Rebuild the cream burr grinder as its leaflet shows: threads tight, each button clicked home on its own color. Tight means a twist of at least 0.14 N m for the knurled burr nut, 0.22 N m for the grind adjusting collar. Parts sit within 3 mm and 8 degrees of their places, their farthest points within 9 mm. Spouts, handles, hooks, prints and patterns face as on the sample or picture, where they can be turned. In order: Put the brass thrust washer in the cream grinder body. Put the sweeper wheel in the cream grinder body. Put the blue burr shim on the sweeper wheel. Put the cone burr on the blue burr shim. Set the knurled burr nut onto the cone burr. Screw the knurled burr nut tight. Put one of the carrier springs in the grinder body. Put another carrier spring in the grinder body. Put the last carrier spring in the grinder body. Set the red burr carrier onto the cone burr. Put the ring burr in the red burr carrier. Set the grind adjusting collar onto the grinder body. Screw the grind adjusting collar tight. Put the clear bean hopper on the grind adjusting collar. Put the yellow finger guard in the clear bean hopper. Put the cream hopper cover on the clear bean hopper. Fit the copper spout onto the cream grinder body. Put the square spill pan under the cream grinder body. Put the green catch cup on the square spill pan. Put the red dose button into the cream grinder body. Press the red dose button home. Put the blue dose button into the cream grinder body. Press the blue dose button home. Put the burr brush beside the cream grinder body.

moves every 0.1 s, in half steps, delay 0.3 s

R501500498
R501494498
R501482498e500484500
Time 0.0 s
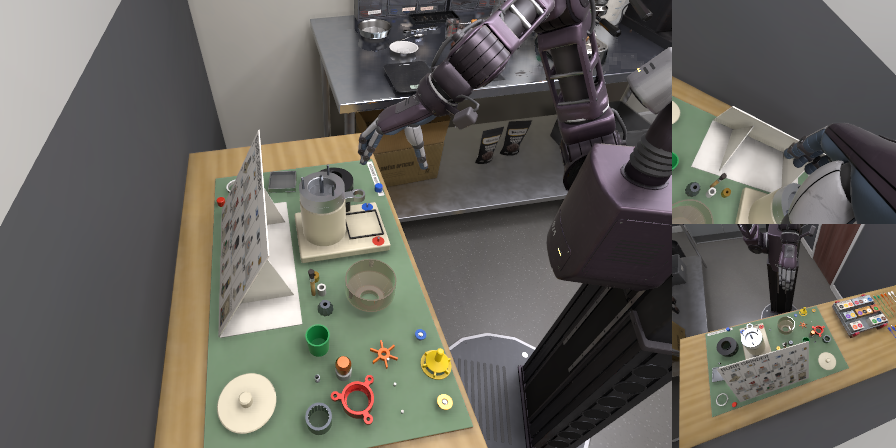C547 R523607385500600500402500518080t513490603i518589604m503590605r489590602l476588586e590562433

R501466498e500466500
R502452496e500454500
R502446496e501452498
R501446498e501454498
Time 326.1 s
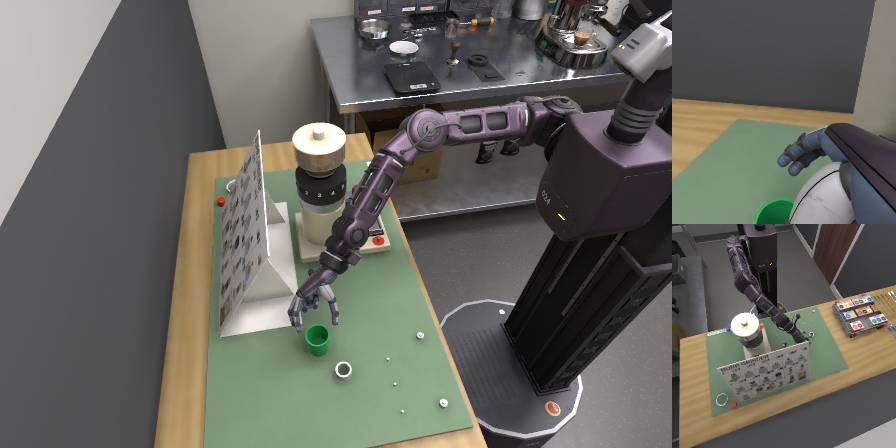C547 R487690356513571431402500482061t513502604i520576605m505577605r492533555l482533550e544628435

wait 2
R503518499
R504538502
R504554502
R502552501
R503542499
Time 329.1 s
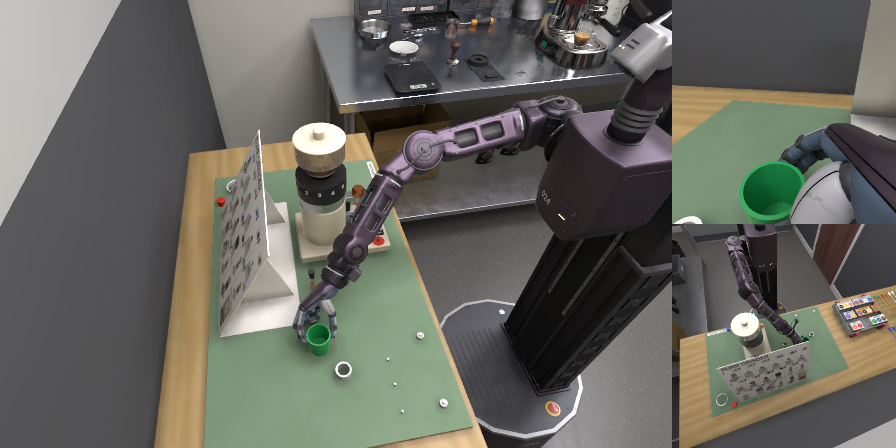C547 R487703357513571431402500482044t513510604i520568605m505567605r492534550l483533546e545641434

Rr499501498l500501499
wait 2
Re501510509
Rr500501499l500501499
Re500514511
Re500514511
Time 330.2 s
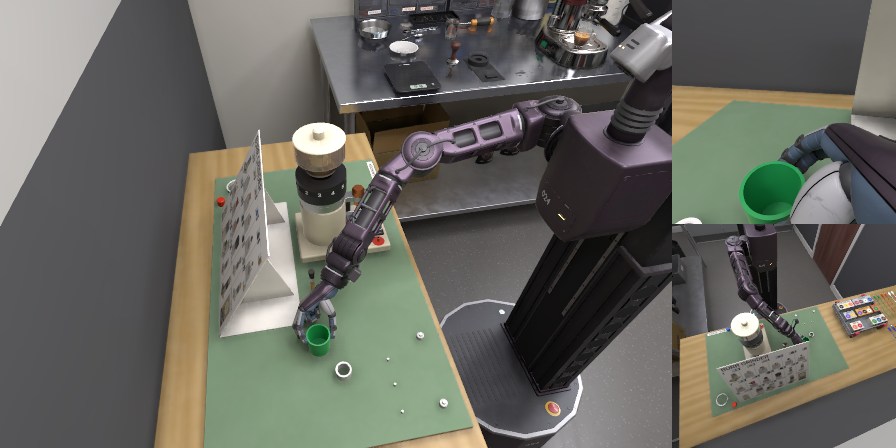C547 R487703356513571431402500482044t513511604i520568605m505567605r492535547l482535543e545644436

Re510544517
R503500499e512546512
R503500499e514546508
R503500499e516544504
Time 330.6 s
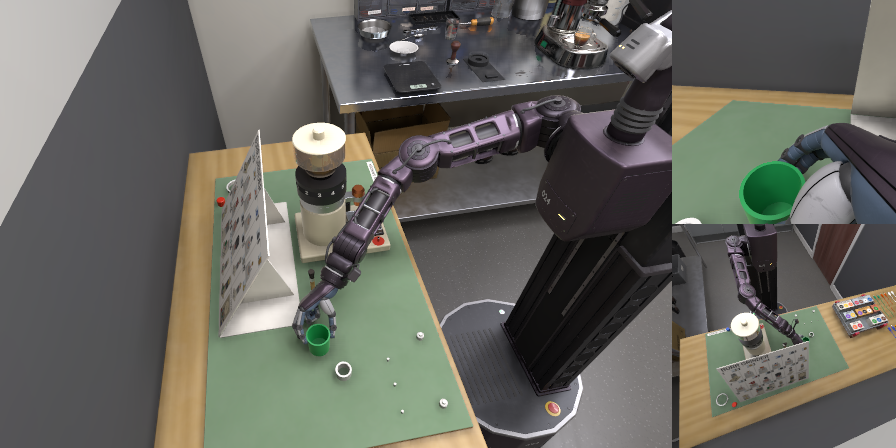C547 R487703356513571431402500482044t513511604i520568605m505567605r492535547l482535543e546651440

Re517544501
Re519544495
Re522544490
R503492499
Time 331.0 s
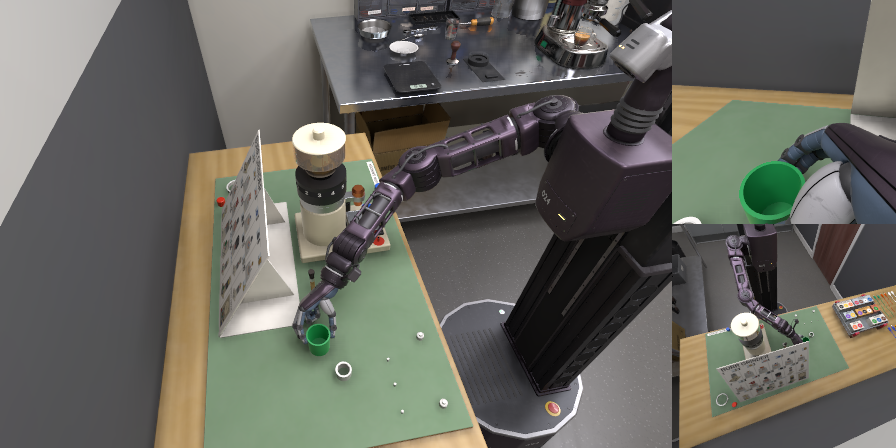C547 R487703357513571431402500482044t513511604i520568605m505567605r492535547l482535543e549660441

R503480499e506510501
R508462508e497498523
R517446520
R527432540
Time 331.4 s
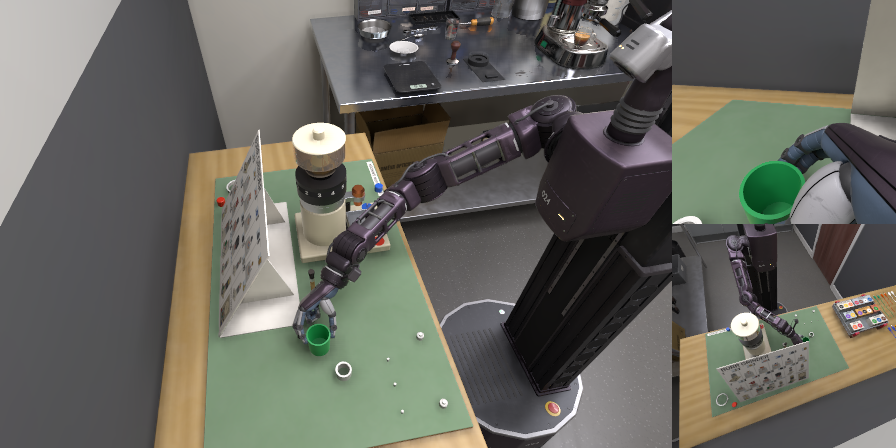C547 R487702357513571431402500481044t513511604i520568605m505568605r492535547l482535543e551666440

R537424555
R545420567
R551420574
R553422575
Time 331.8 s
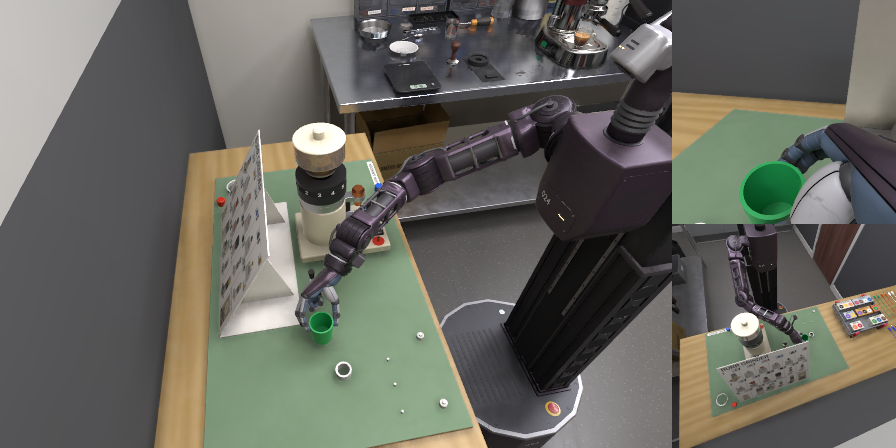C547 R491691362512571431402499482044t513511604i520568605m505568605r492535547l482535543e550665452

R553424575
R554422577
R554422577
R554426577499502497500e523460584
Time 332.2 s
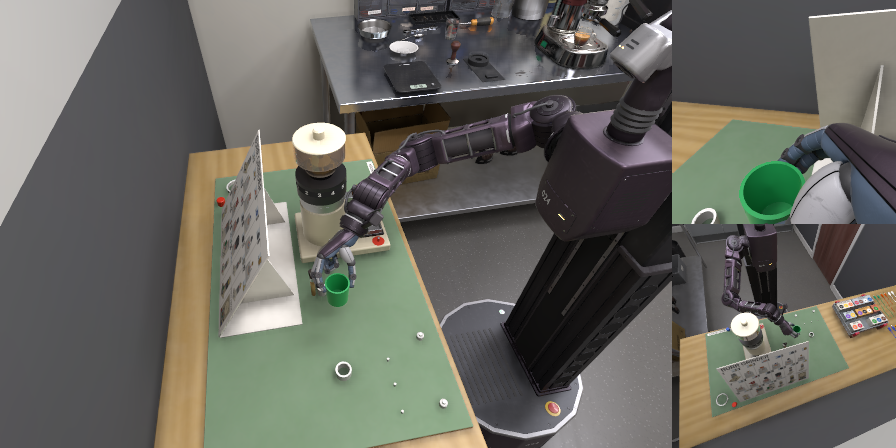C547 R500675377512571431402499482044t513511604i520568605m505568605r492535547l482535543e552662470

R555430580499504497500
R557436585501508498500
R557446592500514500500
R555462595500518500500
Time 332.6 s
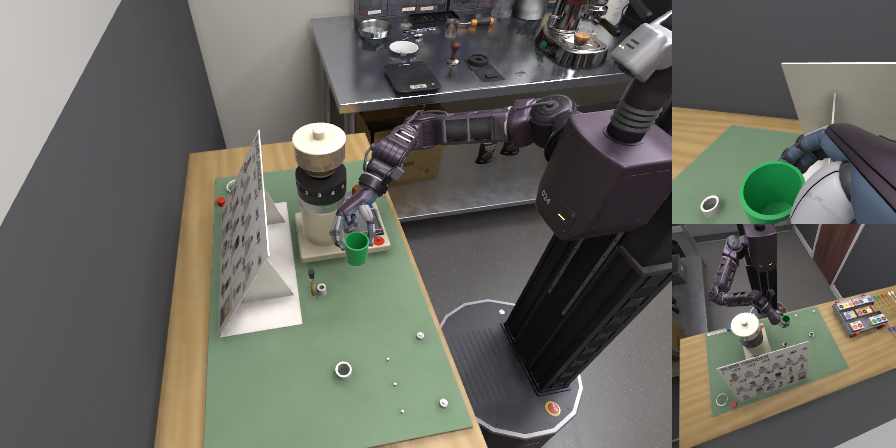C547 R511661393511571430401499484044t513511604i520568605m505568605r492535547l482535543e556654487

R552482596499522497500
R548506597499524497500
R541532593501524498500
R530556587501524498500
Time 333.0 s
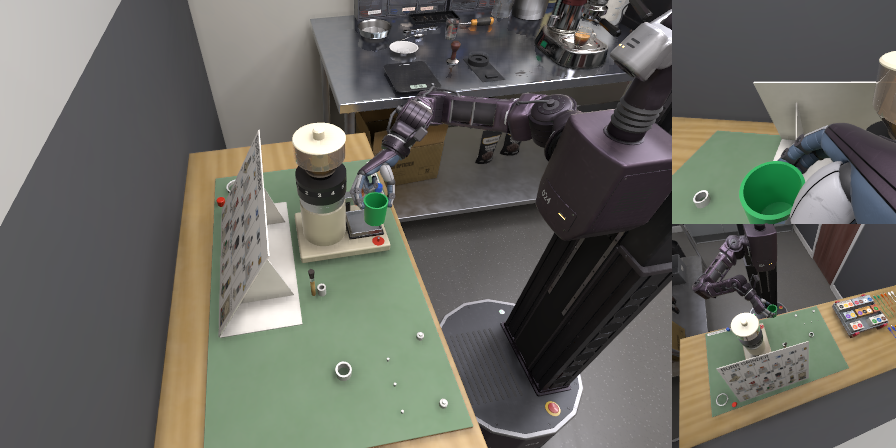C547 R522651414502571429400499497044t513511604i520568605m505568605r492535547l482535543e568648504

R523576579501526498500
R514592569500526500500
R509602560500526500500
R506600548501522498500
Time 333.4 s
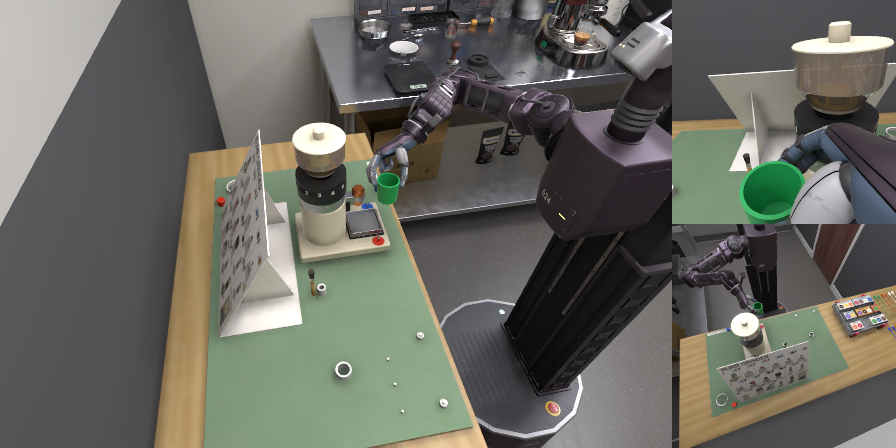C547 R528659430492570429401500512044t513511604i520568605m505568605r492535547l482535543e587642519

R503590538501518498500
R500572526502512501500
R497552516502508501500
R499530508
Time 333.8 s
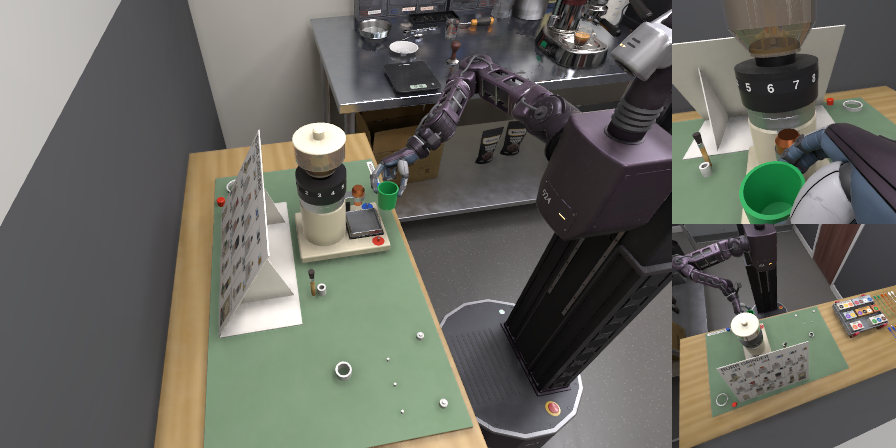C547 R530678442481570432404501528044t513511604i520568605m505568605r492535547l482535543e596639523

R498516504t499513498m500495499r500501500
R500506500500502500500
hold
hold
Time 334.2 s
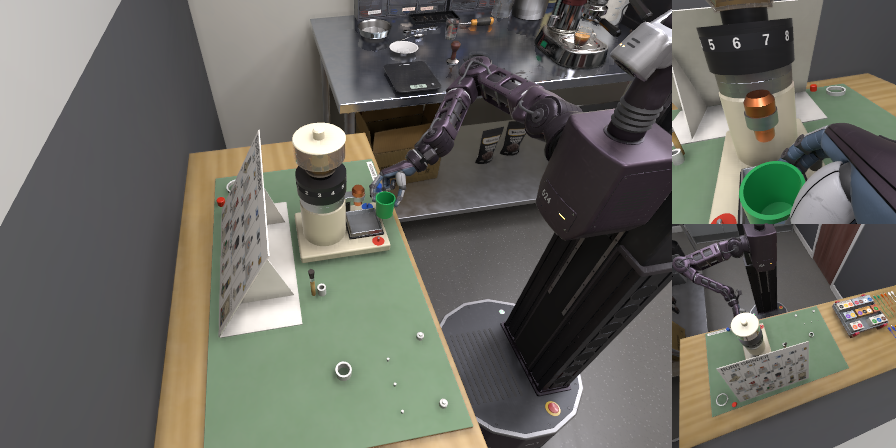C547 R529688446477571433405500533044t513511604i520568605m505568605r492535547l482535543e596641522

Rt502513499
R497498497
R493500495
R489500495503500499500
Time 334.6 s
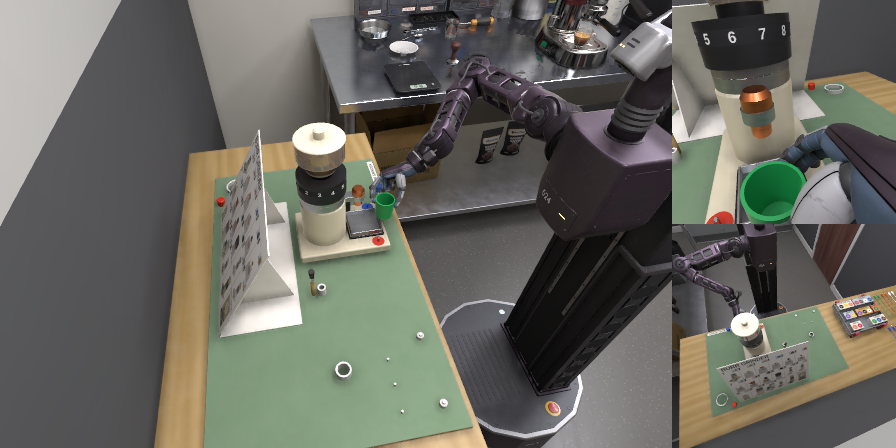C547 R529688446477570433406501534044t511511604i520568605m505568605r492536547l482535543e596642522

R487500495
R487500495
R489502495
R489500495
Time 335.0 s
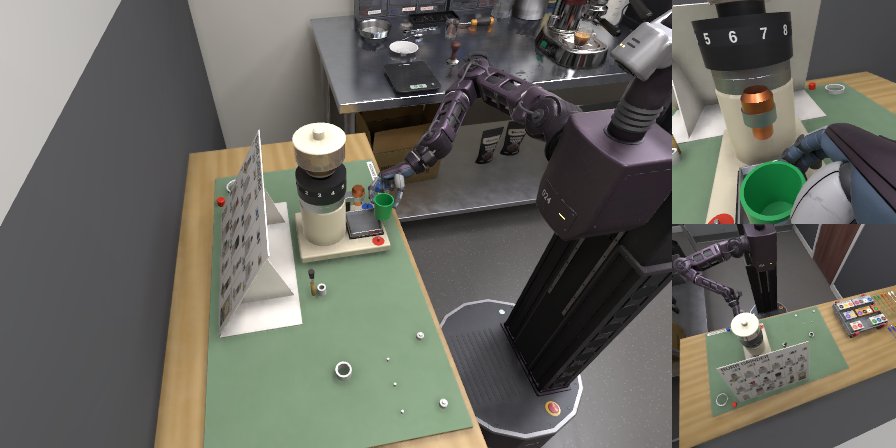C547 R528688445477571434406501533045t512511604i520568605m505568605r492536547l482535543e595644522

R489500495503500499500
R489500495
R489500495
R490500493
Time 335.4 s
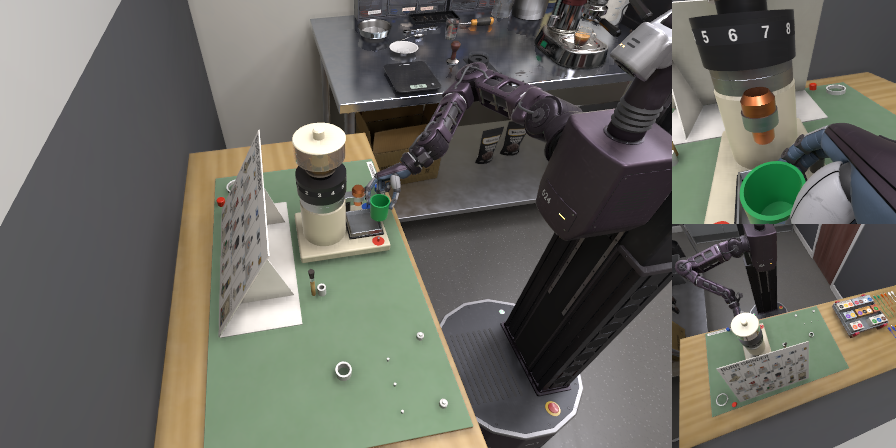C547 R525689445477572434406501533045t512511604i520568605m505568605r492536547l482535543e594646521

R488500493503500499500e488500497
R487502495e489504495
R487500495t503513498i499493499e491504496
R491502496
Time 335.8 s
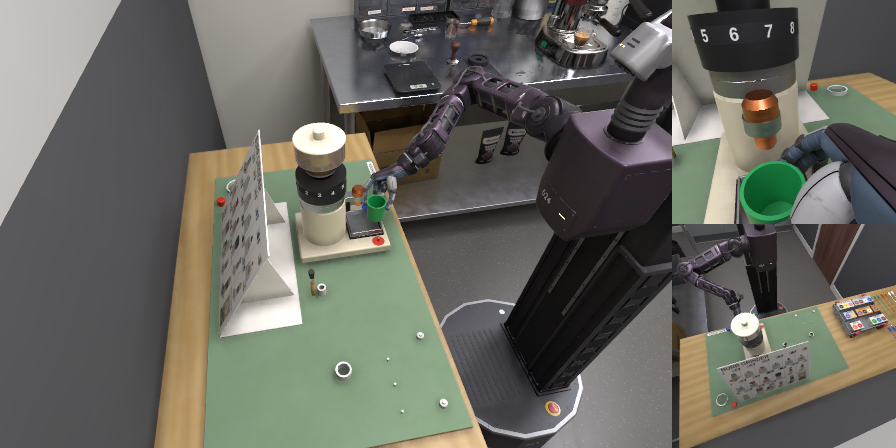C547 R523689444478572434406501533045t512511604i520568605m505568605r492536547l482535543e592647520

R489500495
R489502495
R489502495
R488502497t500512499i499493500
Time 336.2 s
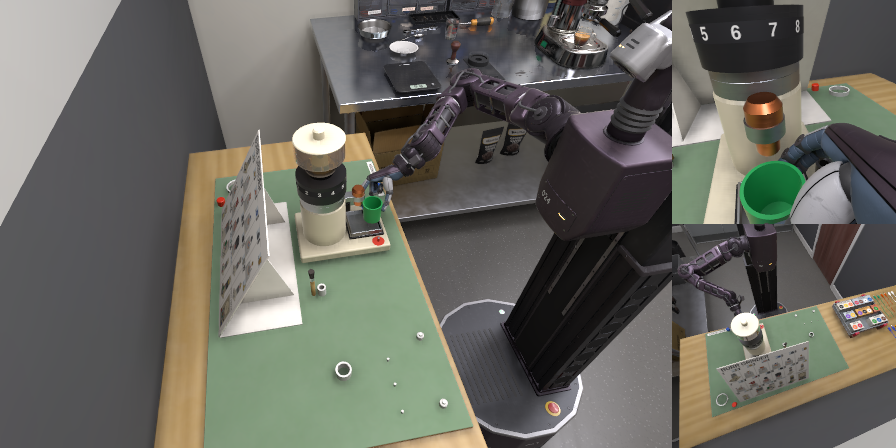C547 R520689444478573435406501533044t514511604i520568605m505568605r492536547l482535543e590648519

R488502497
R489500495
R489500495
R489502495
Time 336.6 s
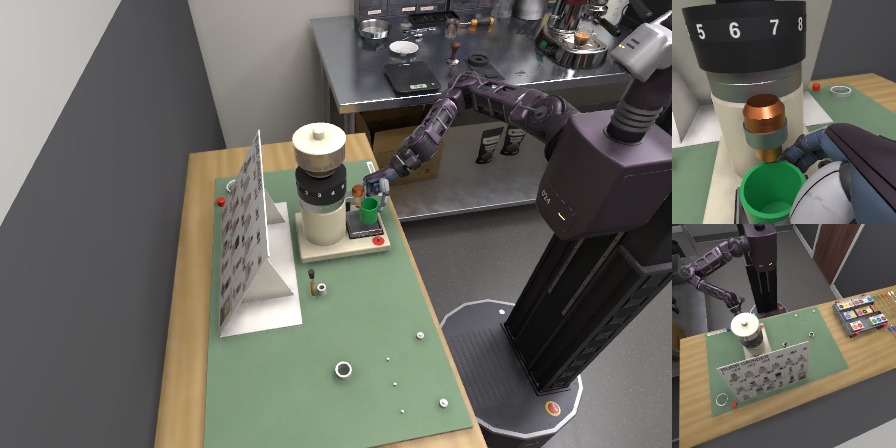C547 R518690443478573435406501533045t514511604i520569605m505568605r492536547l482535543e589650518

R491502496
R491502496
R491502496
R494506498
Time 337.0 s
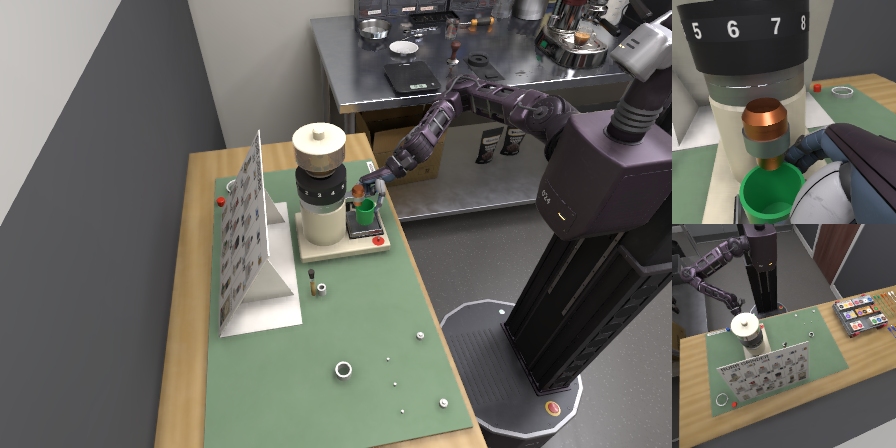C547 R515690442478573435406501533045t513511604i520569605m505568605r492536547l482535543e587651517

R499510497
R501512498
R501512498t499513498
R501512498
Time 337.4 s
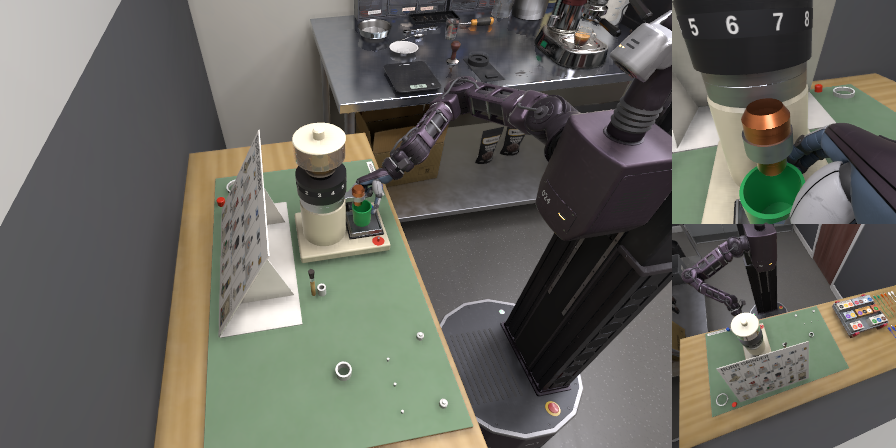C547 R514691442478573435406501533045t513511604i520569605m505568605r492536547l482535543e586652516

R501510498
R501506498
hold
hold
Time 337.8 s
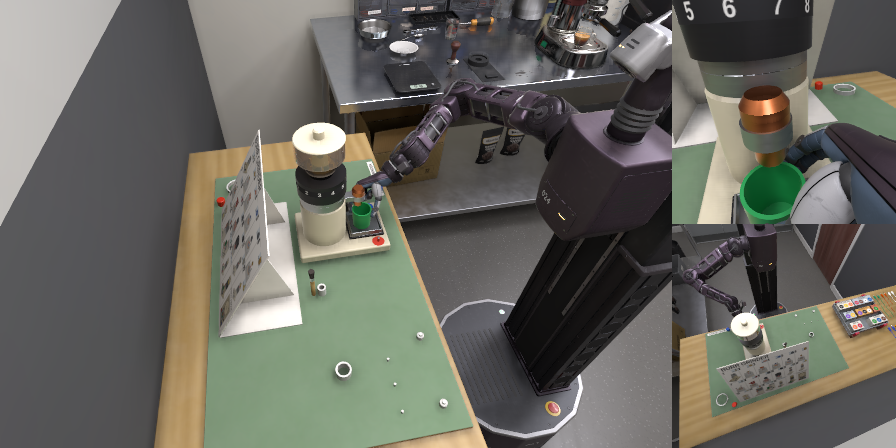C547 R514694442478573435406501533045t512511604i520568605m505568605r492536547l482535543e586654516

Rt501506500i500497500m500497500
Rt500499500i500499500m500499500
Rt500498500i500502500m500502500
Rt500496500i500504500m500504500
Rt500491500i500510500m500510500r500500501l500500501
R501498498i500507500m500508500r500499504l501498502
Rt500495500m500505500r500499503l500498504
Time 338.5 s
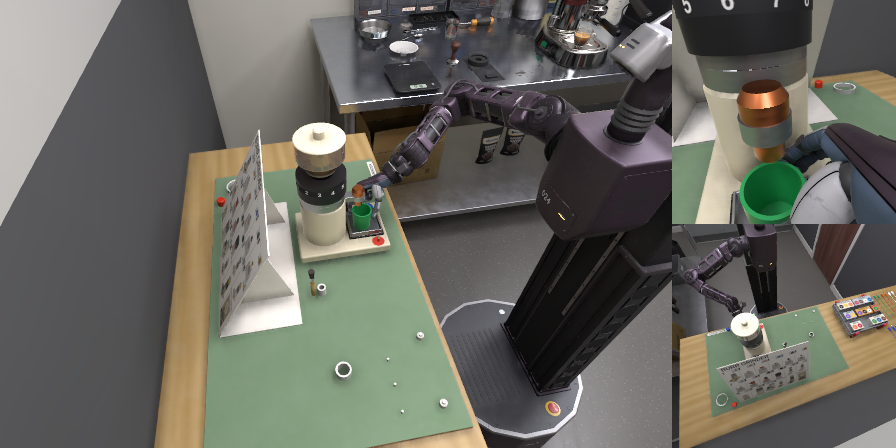C547 R514694442478573435406501533048t512509604i520570605m505569605r492536547l482535543e587654516

Rr500499505l500499503
Rr500499504l500500502
Rr500499504l500500501
R501498498r500500502l500500501
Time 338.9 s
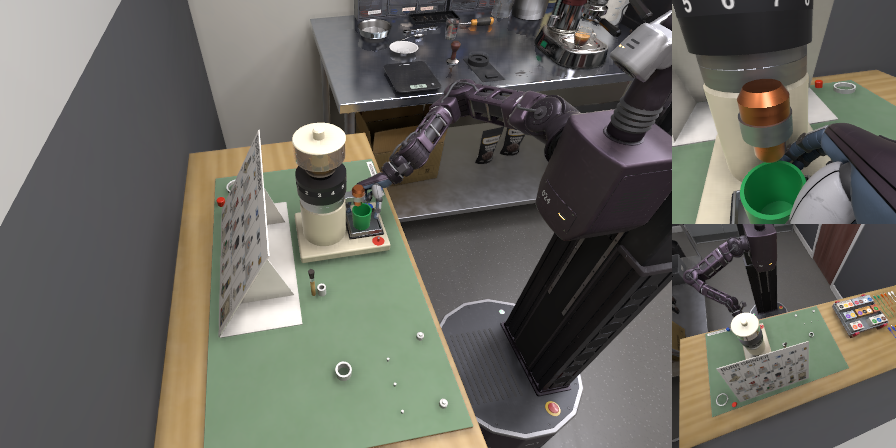C547 R514694442478573435406501533064t512501604i520577606m505578605r492535550l482533546e587654516

Rl500500501
R501496498r500500501l500500501
Rl500500501
R503492503l500500501
R506482516l501500502
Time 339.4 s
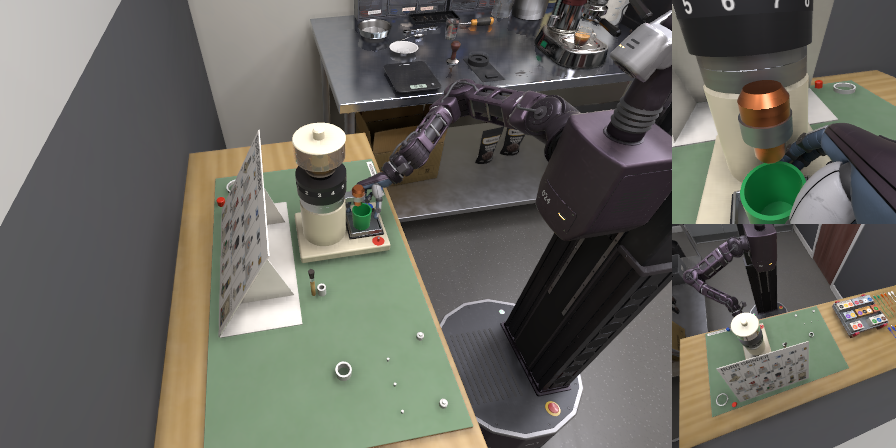C547 R514694442478573435406501533064t512501604i520577606m505578605r492534555l482533548e587654516

R511470526
R514462534
R512468527
R505482513
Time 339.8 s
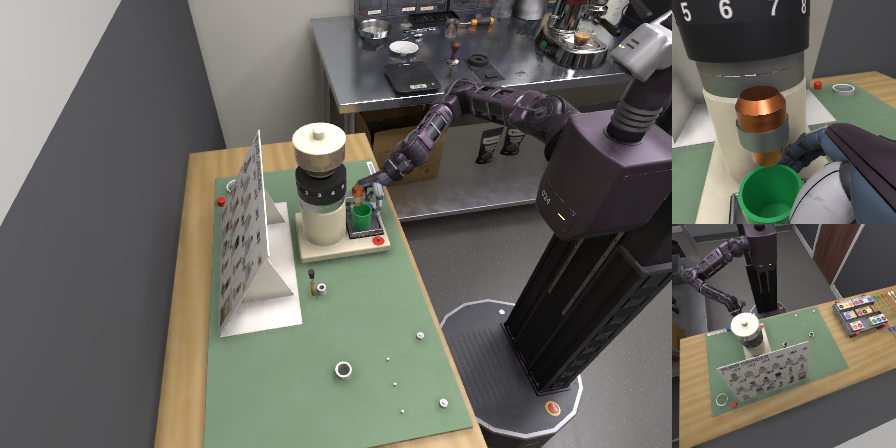C547 R514692444478573435406501534064t512501604i520577606m505578605r492534556l482533550e589650518

hold
hold
hold
hold
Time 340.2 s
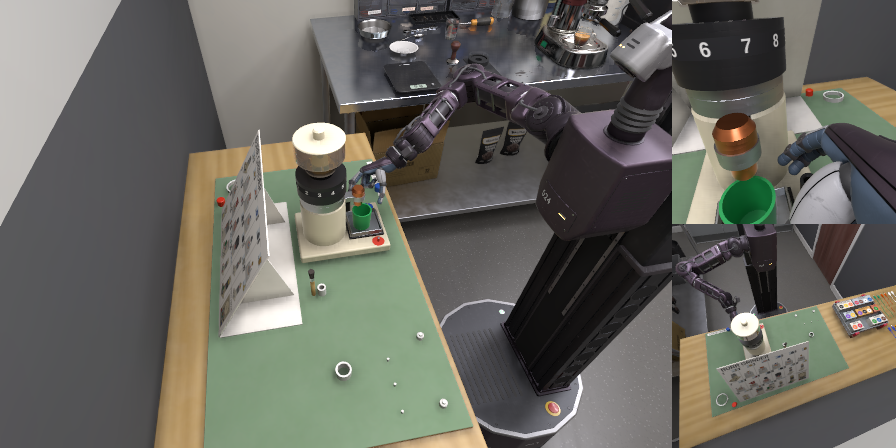C547 R516687449478573435406501533064t512501604i520578606m505578605r492534556l482533550e591645520

hold
R496520483
R494536469497500501500
R492542464497500503500
R493530471497500503500
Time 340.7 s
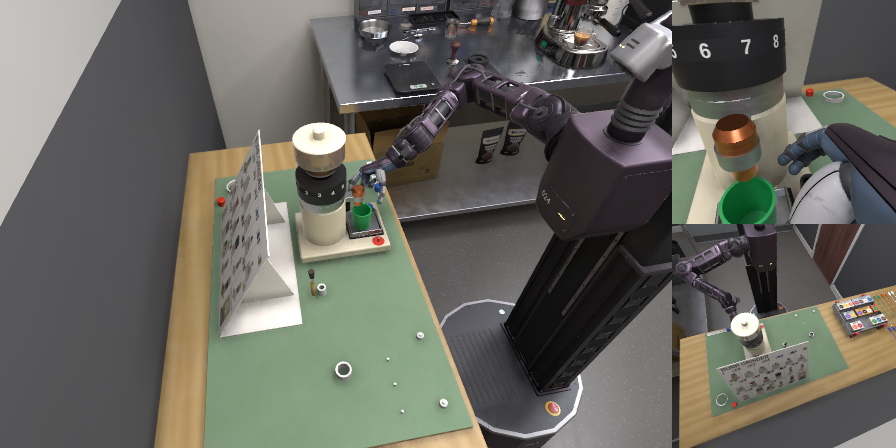C547 R516688448478573435406501533064t512501604i520578606m505578605r492534556l482533550e591646520

R496518483
R499506493
hold
hold
